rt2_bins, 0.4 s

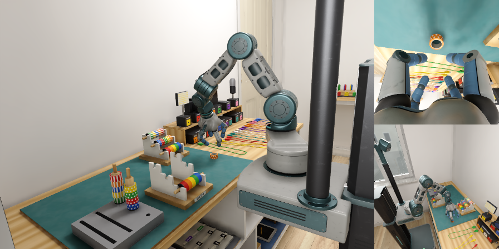R 493 -234 883, 9 -46 -89, 81 -48 33, 66, tips 0 -42 157, 43 0 157, 0 43 157, -42 0 158. Base. Camera -181 799 1294, 61 -75 -26, -78 -62 -7

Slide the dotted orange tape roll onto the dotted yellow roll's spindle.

0 128 127 118 128 128 128 145 128 126 128 130 128 128 128 130 128 126 128 128 128 128 128
